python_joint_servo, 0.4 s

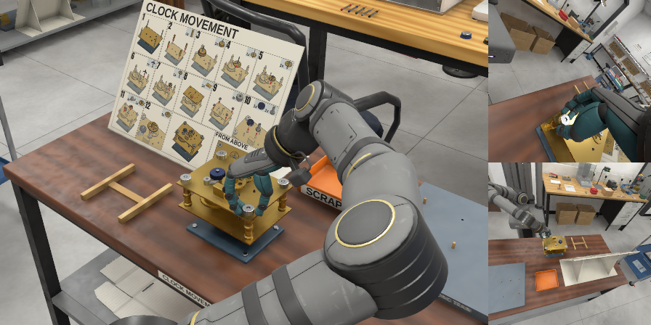R joints -130 -59 -93 101 -25 67 -71, 413 153 118, 0 -1 -100, -33 94 -1, 19, tips 12 23 105, 21 54 106, 6 54 106. Torso joints 531. Base. Camera -143 -296 702, 63 52 -57, 63 -78 -1
arm.servo_j([-2.264, -1.033, -1.623, 1.765, -0.445, 1.165, -1.240])
arm.gripper.move(0.019)
arm.move_thumb(0.012, 0.023, 0.105)
arm.move_index(0.021, 0.054, 0.106)
arm.move_middle(0.006, 0.054, 0.106)
torso.move(0.531)
base.move(0.000, 0.000, 0.000)

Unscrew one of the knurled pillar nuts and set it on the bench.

arm.servo_j([-1.852, -0.511, -1.472, 2.207, -0.293, 0.450, -0.441])
arm.gripper.move(0.023)
arm.move_thumb(0.012, 0.022, 0.105)
arm.move_index(0.020, 0.057, 0.106)
arm.move_middle(0.006, 0.057, 0.106)
